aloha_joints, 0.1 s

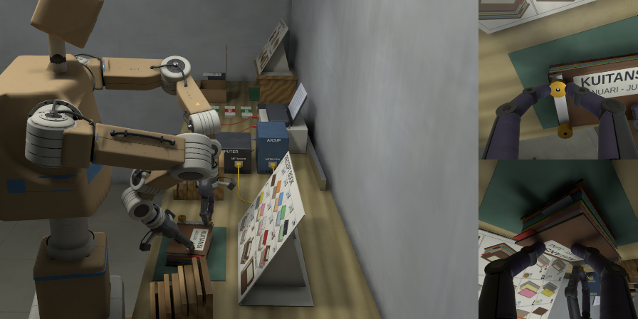R joints 81 -3 -131 115 -42 -65 71, 313 -14 65, 54 36 -76, -55 84 1, 33, tips 0 -25 146, 0 24 146. L joints 93 1 -124 81 -57 8 -122, 395 105 75, 0 0 -100, -39 -92 0, 17, tips 0 17 145, 0 -17 146. Torso joints 553. Base. Camera 192 -1340 859, 19 91 -37, 98 -19 2
[1.630, 0.012, -2.164, 1.406, -0.993, 0.137, -2.123, 0.13, 0.000, 0.017, 0.145, 0.000, -0.017, 0.146, 1.411, -0.058, -2.288, 2.012, -0.733, -1.133, 1.235, 0.26, 0.000, -0.025, 0.146, 0.000, 0.024, 0.146, 0.553, 0.000, 0.000, 0.000]

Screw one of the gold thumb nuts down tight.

[1.642, 0.007, -2.182, 1.414, -0.977, 0.148, -2.204, 0.01, 0.000, -0.012, 0.129, 0.000, 0.025, 0.118, 1.407, -0.063, -2.297, 2.003, -0.726, -1.124, 1.229, 0.29, 0.000, -0.026, 0.147, 0.000, 0.026, 0.148, 0.553, 0.000, 0.000, 0.000]
